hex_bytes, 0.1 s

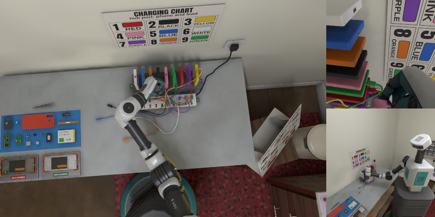R 0 1063 278, 82 56 8, 1 -16 99, 0, tips 12 49 102, 21 41 103, 7 46 62, -10 43 56, -22 42 51. Base. Camera 2091, -1 99 17, 100 1 0

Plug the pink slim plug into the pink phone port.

83B74E7CA80F83E7ADFFF800800800800800800800800800800800800800800800800800800
